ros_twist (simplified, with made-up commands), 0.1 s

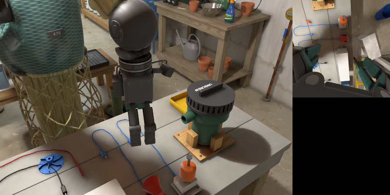R 840 -60 322, 0 0 -100, 87 -49 0, 112. Camera 1180 -297 688, -65 50 -57, 62 78 -3

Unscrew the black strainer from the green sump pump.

twist: {linear: {x: -0.001, y: 0.028, z: 0.000}, angular: {x: 0.00, y: 0.00, z: 0.03}}
gripper: {position: 0.112}
